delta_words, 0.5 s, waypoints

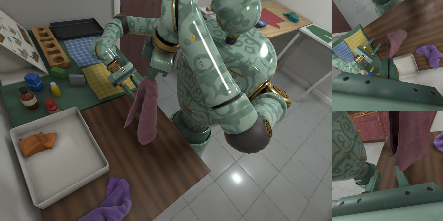R -5 554 505, 70 57 -42, -55 5 -84, 41. L 31 347 397, -14 97 18, -4 17 -98, 3. Base. Camera 716, 17 78 61, 98 -21 0

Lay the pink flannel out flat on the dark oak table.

R left 7 down 8 away 4 tipaway 1 cw 10 tipleft 1 L right 0 tipaway 3 ccw 24 tipright 5 close 3 B500500500
